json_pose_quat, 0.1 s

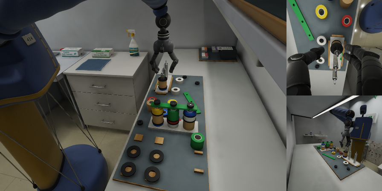R 787 -33 171, 0 -1 -100, -91 41 0, 58, tips 0 -41 177, 15 39 178, -15 39 178. Camera 561 -896 600, 9 82 -56, 98 -16 -8
{"arm": {"position": [0.787, -0.033, 0.171], "rotation": [0.001, 0.542, -0.841, 0.003], "gripper": 0.058, "thumb": [0.000, -0.041, 0.177], "index": [0.015, 0.039, 0.178], "middle": [-0.015, 0.039, 0.178]}}

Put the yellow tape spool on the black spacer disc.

{"arm": {"position": [0.790, -0.082, 0.187], "rotation": [0.004, 0.541, -0.841, 0.002], "thumb": [0.000, -0.042, 0.177], "index": [0.015, 0.040, 0.178]}}
